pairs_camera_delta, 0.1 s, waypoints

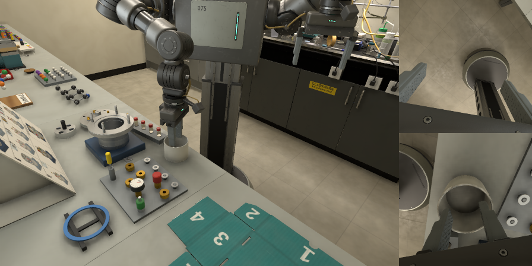R -76 16 805, -2 84 54, -34 50 -80, 40. L 325 -194 684, -3 85 53, -96 -16 21, 110. Base. Camera 517, 3 -84 -53

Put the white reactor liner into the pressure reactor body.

R: position x=+0 y=+10 z=+6 rotation rx=+0.0 ry=-0.2 rz=-0.1 grip=+17 | L: position x=+1 y=+0 z=+0 | base forward=+0 left=+0 turn_left=+0.1
